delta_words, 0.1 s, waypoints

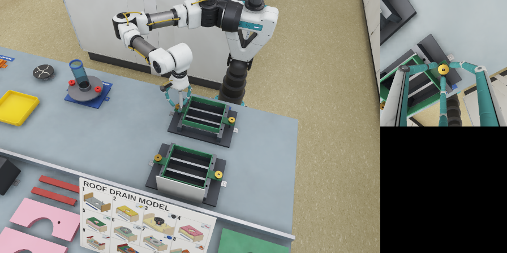R -9 936 751, 0 100 0, -17 0 98, 41, tips 0 -26 200, 22 13 200, -26 13 200. Base. Camera 1861, 4 83 56, 100 -5 0

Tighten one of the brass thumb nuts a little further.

R left 1 ccw 20 close 11t500506498i492495497m510496497 B500500500
